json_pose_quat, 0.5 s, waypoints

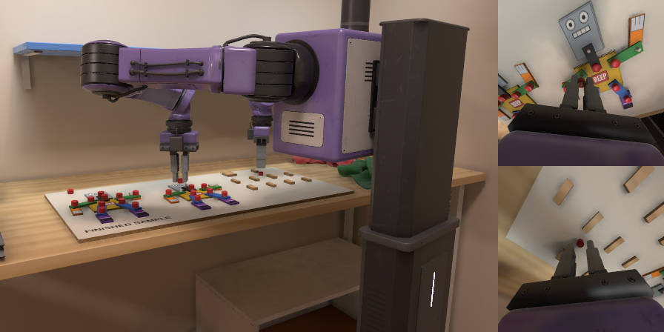R 490 -163 50, 0 0 -100, -70 71 0, 24. L 452 178 59, 0 0 -100, -71 -70 0, 15. Base. Camera -518 834 321, 72 -67 -19, -68 -73 1
{"right": {"position": [0.490, -0.163, 0.050], "rotation": [0.000, 0.379, -0.926, -0.001], "gripper": 0.024}, "left": {"position": [0.452, 0.178, 0.059], "rotation": [0.002, 0.923, -0.384, 0.001], "gripper": 0.015}, "base": [0.000, 0.000, 0.000]}

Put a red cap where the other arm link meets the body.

{"right": {"rotation": [0.001, 0.378, -0.926, 0.000]}, "left": {"position": [0.451, 0.178, 0.042], "rotation": [-0.001, 0.923, -0.384, -0.002], "gripper": 0.000}}
